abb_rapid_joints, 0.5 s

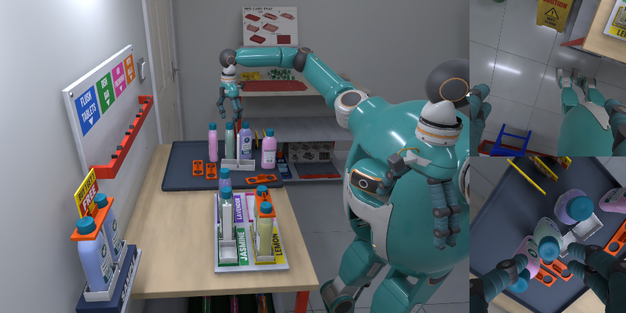R joints 74 111 -62 89 109 -91 -120, 364 -577 202, 0 0 -100, -49 87 0, 45, tips 0 -31 145, 12 30 147, -12 30 147. L joints 14 134 31 123 -37 88 -42, 270 255 316, 0 0 -100, 0 -100 0, 126, tips 0 75 145, 12 -74 147, -12 -74 147. Torso joints 470. Base. Camera 714 594 676, -27 -84 -47, -95 30 0
T_ROB_R: MoveAbsJ [73.8,111.2,-61.8,88.6,108.8,-91.4,-120.4], vmax, fine, tool0;
T_ROB_R: g_MoveTo 44.6;
T_ROB_R: Set_thumb [0.0,-31.4,145.2];
T_ROB_R: Set_index [11.5,30.3,146.8];
T_ROB_R: Set_middle [-11.5,30.3,146.8];
T_ROB_L: MoveAbsJ [13.5,133.7,31.3,122.8,-37.5,87.7,-41.9], vmax, fine, tool0;
T_ROB_L: g_MoveTo 126.1;
T_ROB_L: Set_thumb [0.0,75.1,145.4];
T_ROB_L: Set_index [11.5,-74.1,146.5];
T_ROB_L: Set_middle [-11.5,-74.1,146.5];
Set_torso [469.8];
Set_base [0.0,0.0,0.0];

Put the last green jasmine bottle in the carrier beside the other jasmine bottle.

T_ROB_R: MoveAbsJ [72.4,111.3,-62.8,89.6,108.9,-88.9,-120.3], vmax, fine, tool0;
T_ROB_R: g_MoveTo 36.1;
T_ROB_R: Set_thumb [0.0,-25.9,144.7];
T_ROB_R: Set_index [11.5,25.3,146.3];
T_ROB_R: Set_middle [-11.5,25.3,146.3];
Set_base [0.0,-0.1,0.0];
